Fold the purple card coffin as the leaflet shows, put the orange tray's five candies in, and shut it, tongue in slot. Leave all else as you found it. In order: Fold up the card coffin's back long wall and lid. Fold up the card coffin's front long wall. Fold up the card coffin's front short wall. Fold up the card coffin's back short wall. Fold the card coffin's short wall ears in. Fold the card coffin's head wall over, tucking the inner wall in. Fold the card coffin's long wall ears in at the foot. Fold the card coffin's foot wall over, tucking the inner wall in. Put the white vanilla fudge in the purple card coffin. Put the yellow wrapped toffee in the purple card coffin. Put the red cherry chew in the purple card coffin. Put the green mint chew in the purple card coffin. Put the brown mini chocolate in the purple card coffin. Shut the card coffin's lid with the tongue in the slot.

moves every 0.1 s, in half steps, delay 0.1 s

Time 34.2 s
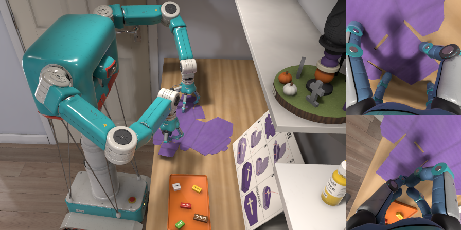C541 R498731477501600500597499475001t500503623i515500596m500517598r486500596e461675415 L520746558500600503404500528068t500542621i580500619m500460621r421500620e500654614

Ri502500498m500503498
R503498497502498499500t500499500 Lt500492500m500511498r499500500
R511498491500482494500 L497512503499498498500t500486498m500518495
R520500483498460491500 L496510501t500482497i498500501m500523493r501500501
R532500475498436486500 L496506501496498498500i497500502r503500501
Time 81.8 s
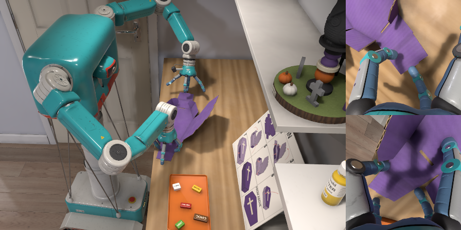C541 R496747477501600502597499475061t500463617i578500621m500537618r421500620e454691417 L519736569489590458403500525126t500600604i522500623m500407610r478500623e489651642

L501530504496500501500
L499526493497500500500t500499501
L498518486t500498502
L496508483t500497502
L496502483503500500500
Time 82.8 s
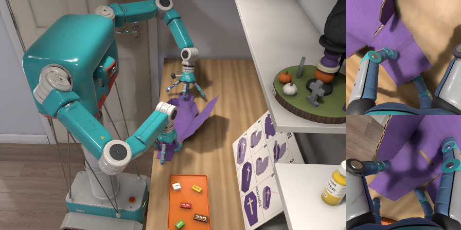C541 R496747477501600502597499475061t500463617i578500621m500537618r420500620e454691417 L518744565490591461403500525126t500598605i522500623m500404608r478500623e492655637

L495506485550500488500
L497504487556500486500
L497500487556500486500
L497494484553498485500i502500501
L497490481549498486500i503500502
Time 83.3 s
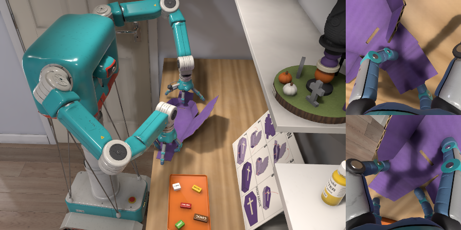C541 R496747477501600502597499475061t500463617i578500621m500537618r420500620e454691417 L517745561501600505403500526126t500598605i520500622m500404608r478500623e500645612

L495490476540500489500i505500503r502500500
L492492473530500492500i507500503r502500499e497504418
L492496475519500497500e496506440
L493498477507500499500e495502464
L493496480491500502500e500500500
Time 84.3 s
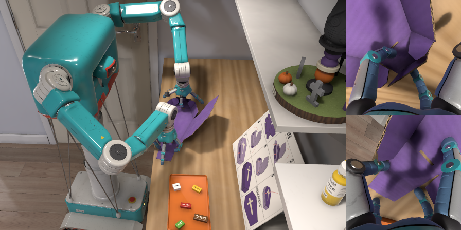C541 R496747477501600502597499475061t500463617i578500621m500537618r420500620e454691417 L515742552503599513403500525126t500598605i523500624m500404608r477500624e501643601

L499492498455502512500r507500498
L499494498468502509500r510500496
L500496497483500504500r510500495
L500498500
L502496506494500502500r503500498
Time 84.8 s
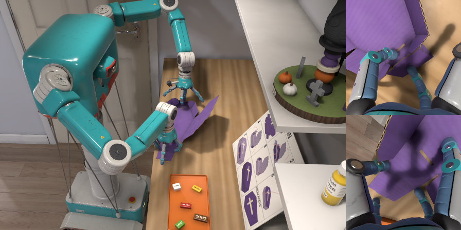C541 R496747477501600502597499475061t500463617i578500621m500537618r420500620e454691417 L515740551494597477403500526126t500598605i522500623m500404608r482500622e498648621

L505494515490500504500r497500501
L507494523484500503500r490500504
L506496529484500503500r486500505
L506500529r485500505
L507506526r496500502
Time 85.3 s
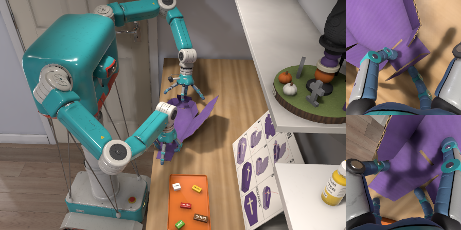C541 R496747477501600502597499475061t500463617i578500621m500537618r420500620e454691417 L516739555492594467403500525126t500598605i522500623m500404608r477500623e495650630

L506512519504500499500r504500499e498500504
L505518515507500499500r507500498e505498490
L502518509507500499500r506500498e505502488
L501514504
hold
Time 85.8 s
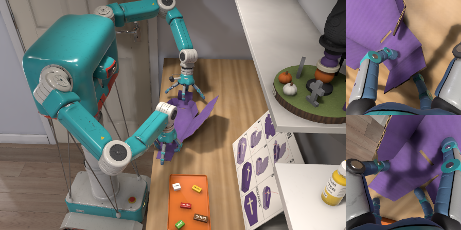C541 R496747477501600502597500475061t500463617i578500621m500537618r420500620e454691417 L517743560492595469403500525126t500598605i522500623m500404608r477500624e495651631

L500502500
hold
hold
Li510500500r492500500
Li514500502
Li517500503
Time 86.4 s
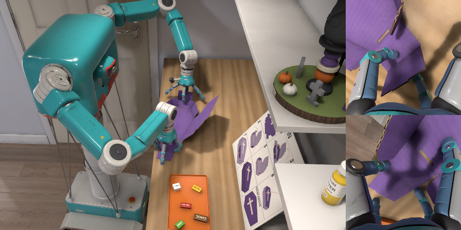C541 R496747477501600502597499475061t500463617i578500621m500537618r420500620e454691417 L517744561492595470403500525126t500598605i522500623m500404608r478500623e495652630

Li517500502
Li518500501
Li518500500
Li518500498
Li518500497
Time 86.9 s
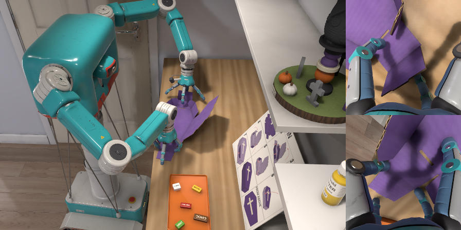C541 R496747477501600502597499475061t500463617i578500621m500537618r420500620e454691417 L517744561492595470403500525126t500598605i549500626m500404608r471500623e495652630

Li515500497
Li511500498
Li508500498
Li507500498
Li507500498
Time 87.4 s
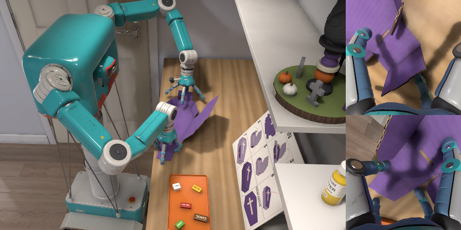C541 R496747477501600502597499475061t500463617i578500621m500537618r420500620e454691417 L517744561492595470403500525126t500598605i570500623m500404608r471500623e495652630

L499498496496500501500
L496496490490500504500i504500499
L497496484483500504500
L496496480477500507500
L493496480478500506500
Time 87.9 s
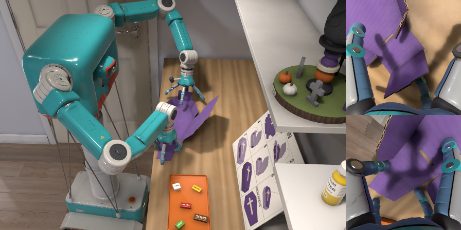C541 R496747477501600502597499475061t500463617i578500621m500537618r420500620e454691417 L517743558490592463403500525126t500598605i578500621m500404608r470500623e494654632

L493496480480500504500r499500500
L496494480483500504500
L497492481487500503500
L496490480487500503500
L496488480487500503500
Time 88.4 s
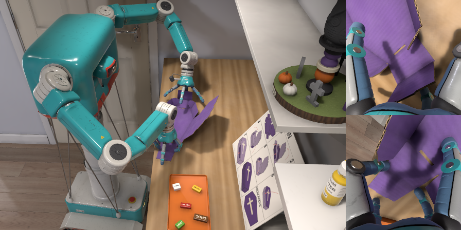C541 R496747477501600502597499475061t500463617i578500621m500537618r420500620e454691417 L515742553486584447403500525126t500598605i578500621m500404608r470500623e492661636

L494488481489500502500r502500500
L493488480489500502500r503500500
L496490483491502502500r505500500
L497494487494502502500r507500499
L498496491r508500498
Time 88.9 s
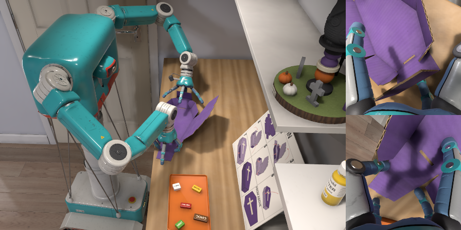C541 R496747477501600502597499475061t500463617i578500621m500537618r420500620e454691417 L514739547484578439403500526126t500598605i578500621m500404608r468500624e491664636

Lr508500498
L499498498504498499500r506500498
L500500500506498498500r503500498
L502500499504500499500r500500499
Lr497500500
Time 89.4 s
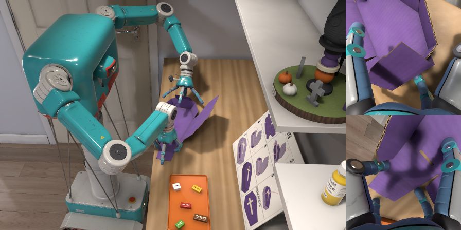C541 R496747477501600502597499475061t500463617i578500621m500537618r420500620e454691417 L514739546484578439403500525126t500598605i578500621m500404608r473500623e492663635

L500498500r494500501
Lr494500501
Lr495500502
Lr499500502
Lr505500501
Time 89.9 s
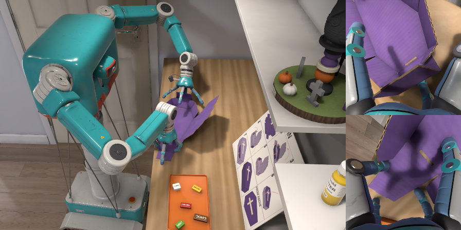C541 R496747477501600502597499475061t500463617i578500621m500537618r420500620e454691417 L514739546484579440403500526126t500598605i578500621m500404608r466500624e492663635

Lr511500499
hold
Lr508500498
hold
hold
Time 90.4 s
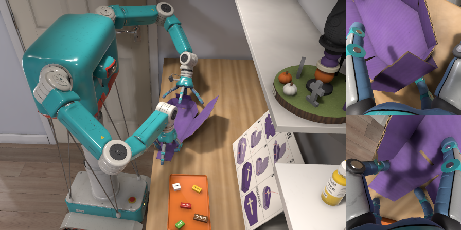C541 R496747477501600502597499475061t500463617i578500621m500537618r420500620e454691417 L514739547484579441403500526126t500598606i578500621m500404608r471500624e492663635

hold
hold
Lm500509507
Lm500514510
Lm500516511
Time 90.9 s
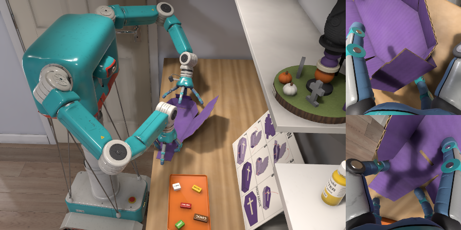C541 R496747477501600502597499475061t500463617i578500621m500537618r420500620e454691417 L514739547484579440403500525126t500598605i578500621m500407610r472500624e492663635

Lm500516509
Lm500516508
Lm500513505
Lm500510503
Lm500507501
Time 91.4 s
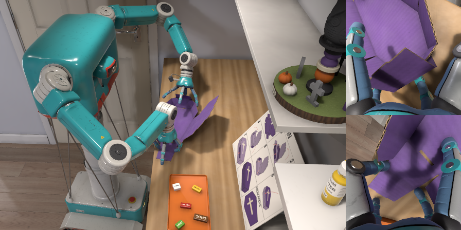C541 R496747477501600502597499475061t500463617i578500621m500537618r420500620e454691417 L514739547484579440403500526126t500598605i578500621m500429623r472500624e492663635

Lm500507501
Lm500507501
Lm500507500
Lm500506500
Lm500506500
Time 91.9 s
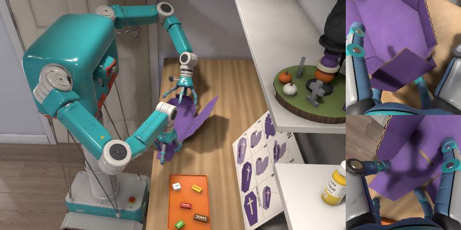C541 R496747477501600502597499475061t500463617i578500621m500537618r420500620e454691417 L514739547484579440403500526126t500598605i578500621m500439624r472500624e492663635

Lm500507500
Lt500498502m500508500
Lt500488510m500508499
Lt500477516m500507499
Lm500506499
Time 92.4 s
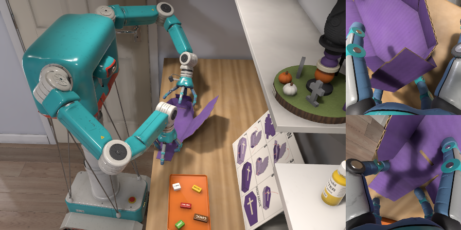C541 R496747477501600502597499475061t500463617i578500621m500537618r420500620e454691417 L514739547484579440403500525126t500591612i578500621m500448623r472500624e492663635

Lt500484508
Lt500489504m500500499
Lt500490502m500496500
Lt500490501m500493501
Lt500490500
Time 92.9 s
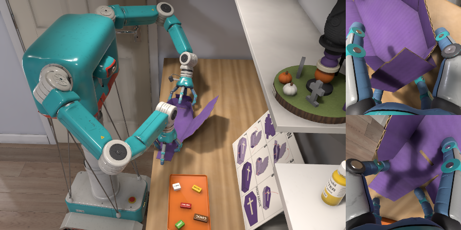C541 R496747477501600502597499475061t500463617i578500621m500537618r420500620e454691417 L514739547484579440403500526105t500567624i578500621m500449622r472500624e492663635

Lt500489500m500499501
Lt500491500m500502500
Lt500492499
Lt500491499m500504500
Lt500490498m500505500
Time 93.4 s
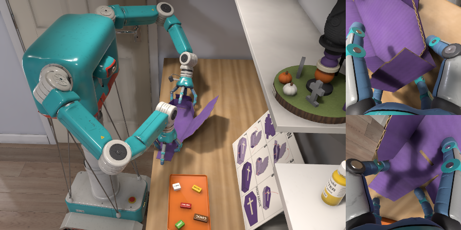C541 R496747477501600502597499475061t500463617i578500621m500537618r420500620e454691417 L514739547484579440403500525094t500553623i578500621m500446623r472500624e492663635

Lt500492498m500506499
Lt500496499
Lt500502501
Lt500509502m500500501
Lt500513502m500496502
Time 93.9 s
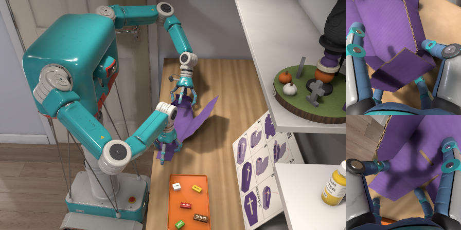C541 R496747477501600502597499475061t500463617i578500621m500537618r420500620e454691417 L514739547484579440403500526083t500547622i578500621m500451622r472500624e492663635

L500496500493500501500t500507501
L500496500483500504500t500501500m500496501
L500498500473500508500t500496500m500499500
L500498500465502509500t500495499m500501499
L500496500470502508500t500493499
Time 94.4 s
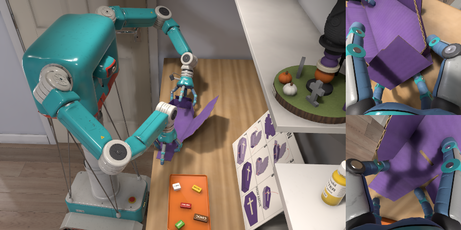C541 R496747477501600502597499475061t500463617i578500621m500537618r420500620e454691417 L514739546481568429403500526096t500555623i578500621m500445624r473500623e489670639

L500496500477500507500t500493499m500502499e482536510
L499498498487500503500m500503499
Lt500499500m500504499
Lt500504501
Lt500508501
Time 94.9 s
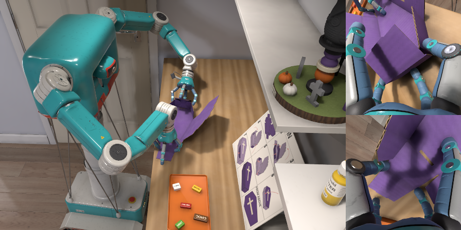C541 R496747477501600502597500475061t500463617i578500621m500537618r420500620e454691417 L514738547479556420403500526087t500549623i578500621m500448622r473500623e485678641

Lt500505501m500501501
Lt500501500m500499502
Lm500498502
Lt500498500m500498501r507500501
Lt500498500m500499500
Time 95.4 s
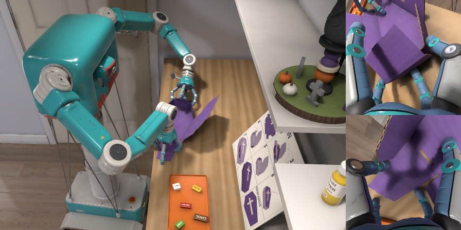C541 R496747477501600502597499475061t500463617i578500621m500537618r420500620e454691417 L514738547479556420403500526094t500554623i578500621m500447624r473500623e485678641

Lt500497499m500500499
Lt500496499
hold
hold
Lt500501501
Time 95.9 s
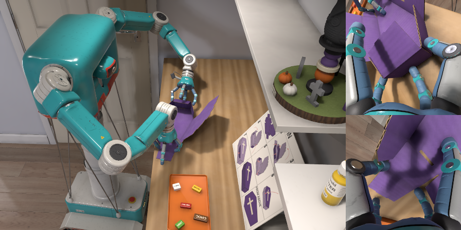C541 R496747477501600502597499475061t500463617i578500621m500537618r420500620e454691417 L514738547479556420403500526091t500551622i578500621m500447623r475500625e485678641

Lt500503501
L499498496498500501500
hold
L499498496500500500500
Lt500499500
hold
